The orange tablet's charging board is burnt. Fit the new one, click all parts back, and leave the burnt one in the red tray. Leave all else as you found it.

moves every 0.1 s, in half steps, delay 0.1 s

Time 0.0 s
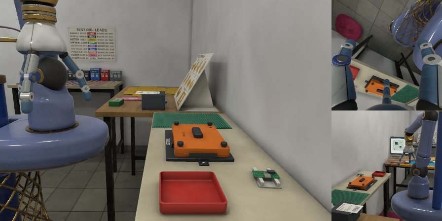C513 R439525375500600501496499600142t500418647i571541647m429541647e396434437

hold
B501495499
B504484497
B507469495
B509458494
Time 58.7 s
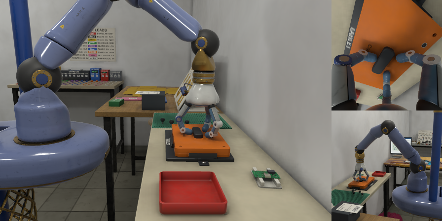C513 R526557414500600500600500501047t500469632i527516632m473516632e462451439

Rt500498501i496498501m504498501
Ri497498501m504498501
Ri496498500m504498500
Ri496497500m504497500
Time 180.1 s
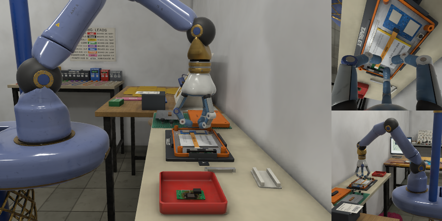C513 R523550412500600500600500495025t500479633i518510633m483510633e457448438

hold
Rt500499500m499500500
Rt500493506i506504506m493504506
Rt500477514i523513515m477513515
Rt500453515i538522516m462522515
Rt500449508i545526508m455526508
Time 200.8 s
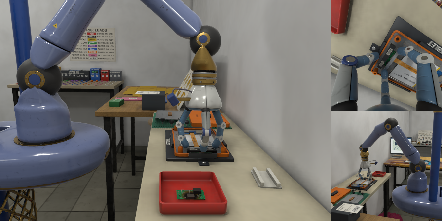C513 R523556393499599489500511599058t500468645i536515646m464515646e461447423

Rt500484502i506508501m494508501
Ri506509500m493509500
Ri503504500m496504500
Rm499502500
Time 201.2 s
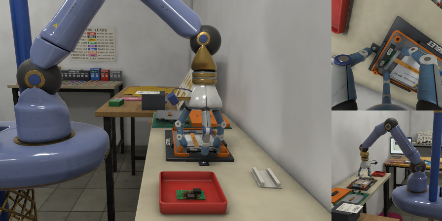C513 R523556393499599489500511599080t500453647i542524647m458524647e461447423

Ri500499500
Rm501499500
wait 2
R500488500506500500500i499500500
R501476498513500498500
R499470496515500499500
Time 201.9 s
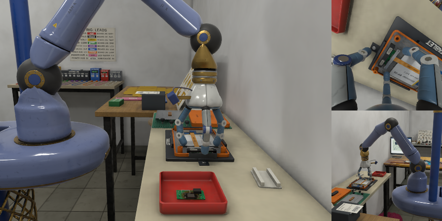C513 R523554393499600493500507600080t500452647i541524647m458524647e460446421

R499472497513500498500
R500482500509500499500
hold
R500498500
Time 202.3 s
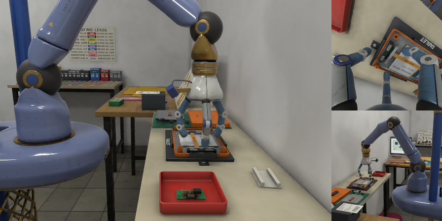C513 R523550393500600500500500600080t500452647i541524647m458524647e458445418

hold
hold
Rt500495501i504502501m496503501
Rt500485502i514508502m486508502
Rt500474501i524514501m477514501
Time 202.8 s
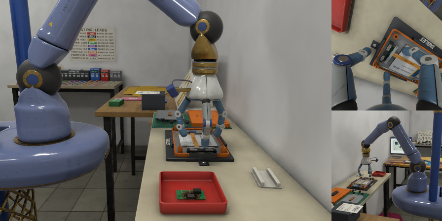C513 R523550393500600500500500600081t500452647i542524647m458524647e458445418

Rt500474500i525515499m475514499
Rt500480498i518510498m482510498
Rm491505498
Rt500495499
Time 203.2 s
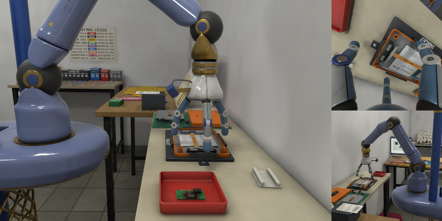C513 R523550393500600500500500600141t500422648i568540648m432539648e458445418

Rt500498499
R499500502500502500500t500505500i497499500m502499500
R497500516500508500500t500513500i492496500m507496500
R495500534500516500500t500512500i490494500m510494500
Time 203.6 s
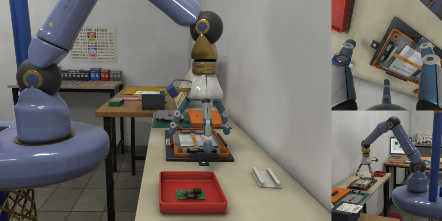C513 R523550393500600500501500600142t500421647i569540647m430540647e458445419

R490500558500526500500t500510499i492495499m510495499
R487500578502536501500t500506499i492495499m509495499
R483500589502542501500t500505500i491495500m510495500e478492541
R483498591500544500500t500505500i490495500m511494500
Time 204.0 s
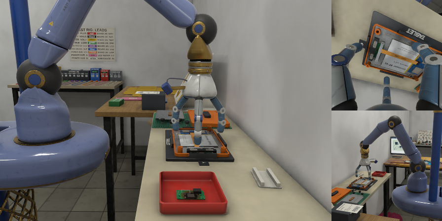C513 R521550406500600500522500598117t500434646i558533647m443533646e454443425

R483498591500542500500t500505500i490494500m511494500
R485500590502542501500t500507500i491494500m510494500
R485500590502542501500t500507500i490494500m510494500
R483500591502544501500t500508500i490494499m510494497
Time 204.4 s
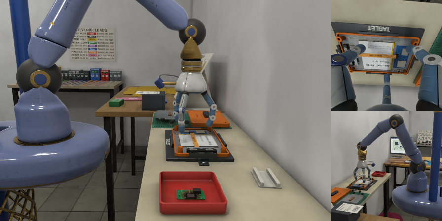C513 R518550425500600500551500586094t500441647i547527647m455526646e449442432

R483500591502544501500t500508500i490494496m510494494
R483500589502542501500t500509500i490494491m510494490
R485498592502542501500t500508500i489494487m511493489
R483498591502544501500t500511495i490494489m510494491e484508541
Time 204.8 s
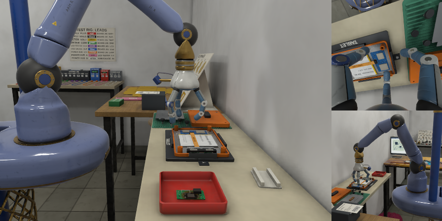C513 R515550441500600500572500569071t500449647i535520643m466519641e447442437

R483500591502544501500t500512491i490495494m508495496
R483502591500542500500t500512488i496498498m502499498
R483500589500542500500t500512491i496498500m503498500
R483500589502542501500t500509494m502499500
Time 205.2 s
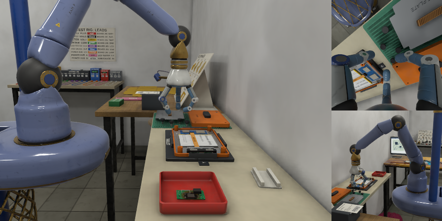C513 R511550460500600500590500544045t500464638i524514633m476513633e444444446

R485498592502544501500t500507498i498499500
R483502589502542501500t500498503i498499499m502499499
R485514584503540499500t500497502i494497497m506497497
R486526573503534499500t500498499i499500500m501500500
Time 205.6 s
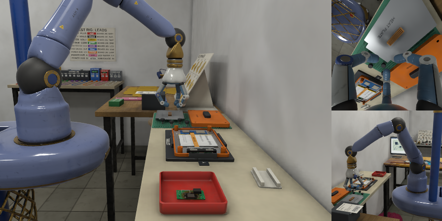C513 R508550481500600500599500510037t500471635i522513632m479512632e441449457

R492534544500522500500t500505497e500524538
R497536516m497502502e505518525
R500524500e503508509
Ri501500500e502502501
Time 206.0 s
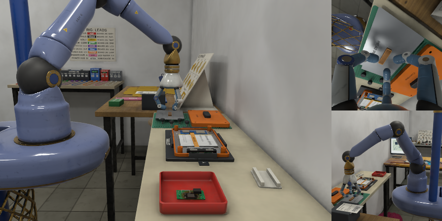C513 R506556489500600499600500497034t500474633i521512632m480512632e442452463

hold
hold
hold
R500508500502498501500
R502516501
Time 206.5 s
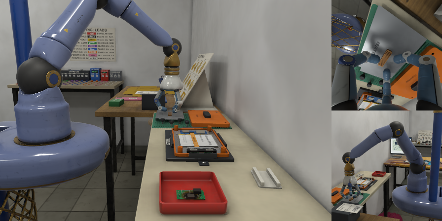C513 R506557489500600500600500497034t500475632i521512633m478513633e442453463

R504518499500498500500
R504514499
R503508499
hold
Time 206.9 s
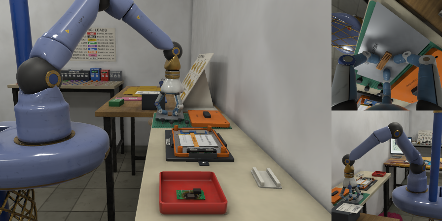C513 R507561489500600500600500498034t500475632i522512633m478513633e443454464

hold
Rt500503500i498499500m502498500
Rt500505500i496498500m504497500
hold
Rt500501500i496497500m504498500
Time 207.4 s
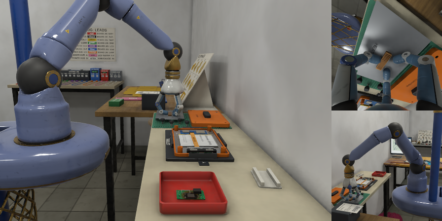C513 R507561489500600500600500498027t500479633i519511633m481510633e444454464

Rt500498500i496497500m504498500
Ri496497500m504498500
Ri496498500m504498500
Ri496498500m504498500
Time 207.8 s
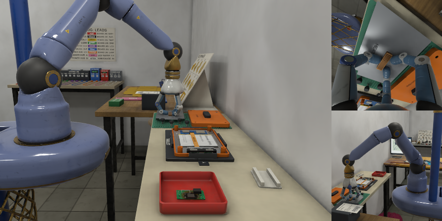C513 R507561489500600500600500498022t500477632i514508633m486508633e444454464

Ri496498500m504498500
Ri496498500m504498500
Ri496497500m504497500
Ri495497500m504497500
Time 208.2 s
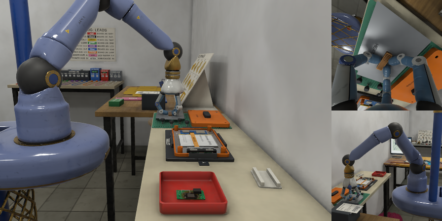C513 R507561489500600500600500498016t500477633i511506633m490506633e444454464

Ri495497500m505497500
Ri495497500m505497500
Ri495497499m505497499
Rt500506498i496497496m504497496
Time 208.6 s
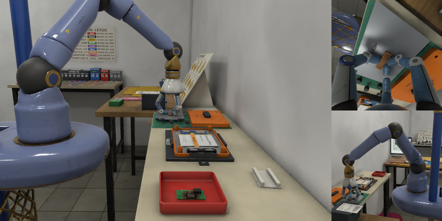C513 R507561489500600500600500498011t500476633i507504634m493504634e444454464

Rt500510497i492495493m508496493
Rt500512495i489494490m511494490
hold
hold
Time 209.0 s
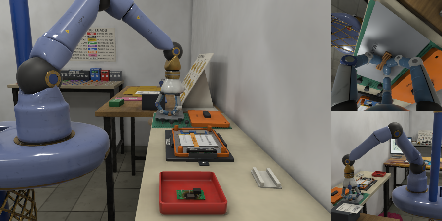C513 R507561489500600500600500498008t500479632i506505633m494505633e444454464

R502484501
R502468494
R507456465
R516458432
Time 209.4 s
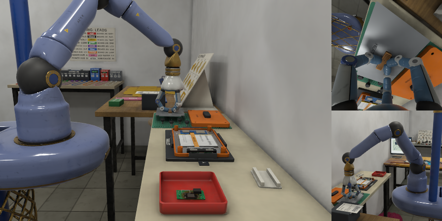C513 R508556486500600500600500498008t500480632i506505633m494505633e442451461

R522472406
R525490392
R527498387500498500500e516486463
R527500385
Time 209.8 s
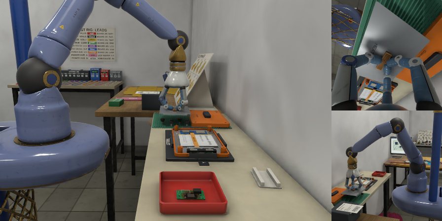C513 R512552465500600501600500499008t500480632i506505633m494505633e444447451

R527500385
R525500384
R525498386
R527498387497498501500
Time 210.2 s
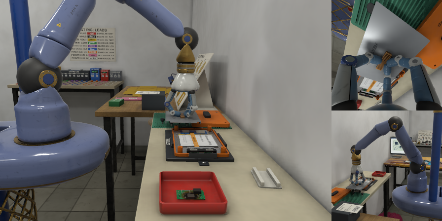C513 R518552442500600501600500500008t500480632i506505633m494505632e449445443

R527500387
R527500387e533510471
R524502388e535512471
R523506398e535514471
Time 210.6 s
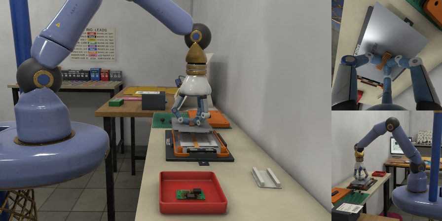C513 R523552418499600501600501500008t500480632i506505633m494505632e457447436

R514516433e530512480
R506524468e521512492
R502520492e513508500
Re504502501
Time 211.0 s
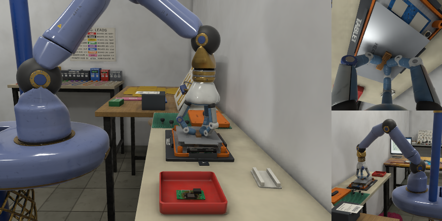C513 R525556409499600500600501500008t500480632i506505633m494505632e462450434

hold
hold
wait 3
R500502500503500499500
R500504500503500497500
